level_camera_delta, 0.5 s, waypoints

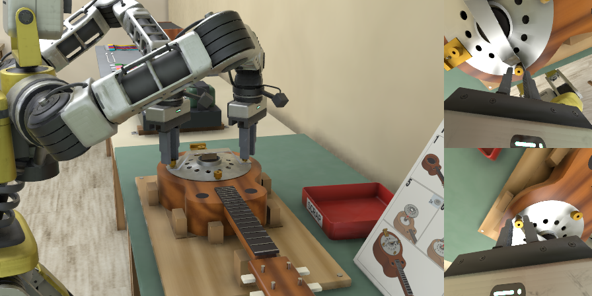R 59 385 1149, 0 100 0, -43 0 -90, 23. L -115 385 1114, 0 100 -1, -44 -1 -90, 23. Base. Camera 485, 0 31 95, 100 0 0

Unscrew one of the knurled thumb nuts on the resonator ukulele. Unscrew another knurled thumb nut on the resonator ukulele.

R500500503500444500477 L499500497500444500477 B500500500
